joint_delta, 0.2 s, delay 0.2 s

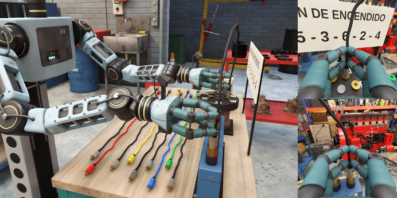R joints 35 26 -17 78 -18 -25 141, 744 -343 201, 99 -16 0, -16 -99 -5, 0, tips 19 -3 131, 19 10 131, -19 14 131, -19 -4 131. L joints 47 -2 -27 58 -22 -15 131, 772 36 189, 97 -26 0, -26 -97 2, 0, tips 18 5 131, 19 -7 132, -19 -11 132, -19 7 132. Torso joints 635. Base. Camera 754 -823 417, -28 90 -34, 95 30 0

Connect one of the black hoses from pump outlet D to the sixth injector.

R502499498485506504499500t500532474i500452455m500452458r500543455 L504499500482504504500500t500467474i500547455m500548454r500453453 T499 B500500500
